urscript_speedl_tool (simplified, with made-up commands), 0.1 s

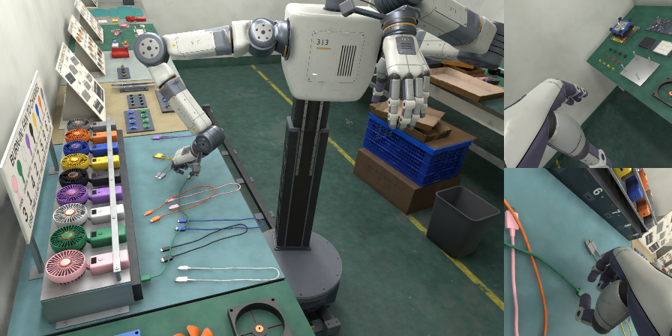R -195 768 1141, 7 94 33, -98 0 22, 10, tips 18 29 106, 18 65 108, 7 43 74, -10 40 66, -21 39 60. L 277 293 691, 0 100 0, -4 0 100, 96, tips 15 12 123, 21 -106 124, 4 -106 125, -13 -107 122, -28 -104 102. Base. Camera 791, 3 54 84, 100 -5 0

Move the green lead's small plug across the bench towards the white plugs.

right: speedl(in_tool([0.025, 0.004, 0.066, 0.09, -0.23, 0.26]), a=5)
right: rq_move(228)
right: set_thumb([0.000, 0.000, 0.000])
right: set_index([0.000, 0.000, 0.000])
right: set_middle([0.000, 0.000, 0.000])
right: set_ring([0.000, 0.000, 0.000])
right: set_little([0.000, 0.000, 0.000])
left: speedl(in_tool([0.000, 0.000, 0.000, 0.00, 0.00, 0.00]), a=5)
left: rq_move(0)
left: set_thumb([0.000, 0.000, 0.000])
left: set_index([0.000, 0.000, 0.000])
left: set_middle([0.000, 0.000, 0.000])
left: set_ring([0.000, 0.000, 0.000])
left: set_little([0.000, 0.000, 0.000])
set_base([0.000, 0.000, 0.00])
